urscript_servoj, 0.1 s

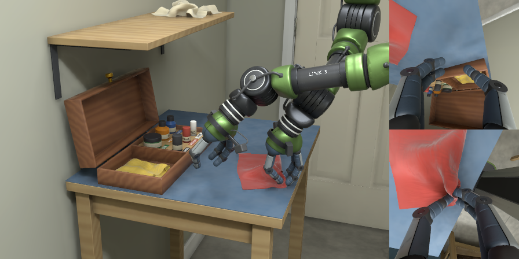R joints -75 1 71 -37 -60 -122, 237 101 20, 0 -24 -97, -89 -45 12, 0, tips 0 -9 146, 12 5 147, -12 9 148. L joints -5 -23 100 -36 -39 -89, 414 201 86, 38 -27 -89, 58 82 0, 35, tips 0 27 145, 12 -25 147, -12 -25 147. Torso joints 839. Base. Camera 92 1270 559, 30 -90 -33, -95 -31 0
servoj([-1.3019, 0.0137, 1.2410, -0.6378, -1.0551, -2.1324]) # right
rq_move(255) # right
set_thumb([0.000, -0.009, 0.146]) # right
set_index([0.012, 0.005, 0.147]) # right
set_middle([-0.012, 0.009, 0.148]) # right
servoj([-0.0865, -0.4089, 1.7408, -0.6308, -0.6862, -1.5594]) # left
rq_move(185) # left
set_thumb([0.000, 0.027, 0.145]) # left
set_index([0.012, -0.025, 0.147]) # left
set_middle([-0.012, -0.025, 0.147]) # left
set_torso([0.839])
set_base([0.000, 0.000, 0.0000])

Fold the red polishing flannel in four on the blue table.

servoj([-1.2987, 0.0178, 1.2295, -0.6386, -1.0491, -2.1318]) # right
set_thumb([0.000, -0.005, 0.146]) # right
set_index([0.012, 0.000, 0.147]) # right
set_middle([-0.012, 0.002, 0.147]) # right
servoj([-0.0862, -0.4081, 1.7409, -0.6297, -0.6870, -1.5610]) # left
set_thumb([0.000, 0.026, 0.145]) # left
